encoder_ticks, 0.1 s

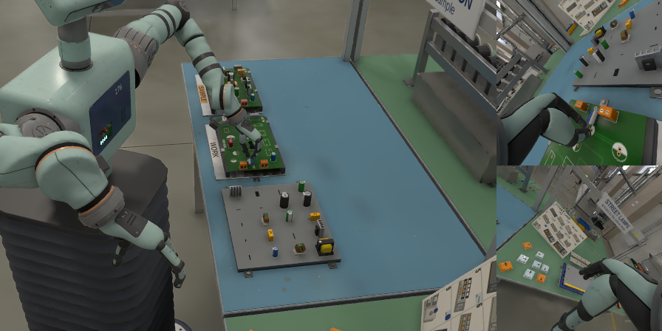R joints 54 131 -42 118 133 -62 32, 365 -434 422, 0 0 -100, 100 0 0, 81, tips 13 -10 103, 18 89 104, 3 90 105. L joints -16 89 -26 122 26 -32 76, 306 412 39, 0 0 -100, -100 7 0, 0, tips 13 -31 104, 14 -48 105, 5 -36 60. Torso joints 311. Base. Camera 635 -942 1040, -19 78 -60, 96 27 4
2661,3538,1574,3391,3557,1341,2416,81,13,-10,103,18,89,104,3,90,105,1866,3063,1748,3439,2342,1680,2917,0,13,-31,104,14,-48,105,5,-36,60,311,0,0,2048

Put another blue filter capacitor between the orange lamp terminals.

2661,3538,1574,3391,3557,1341,2416,81,13,-10,103,18,89,104,3,90,105,1866,3064,1748,3439,2342,1680,2917,0,12,-34,104,14,-44,105,5,-36,62,311,0,0,2048
